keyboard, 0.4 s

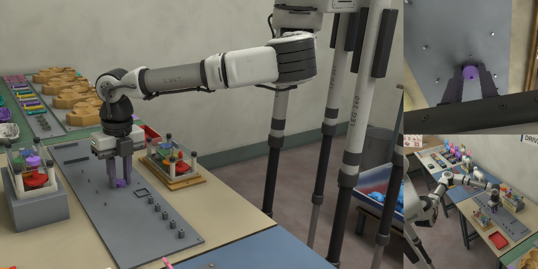R -178 443 800, -1 100 0, 80 1 59, 26. Base. Camera 457, 1 38 93, 100 -3 0

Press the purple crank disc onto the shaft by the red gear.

> r6 x25
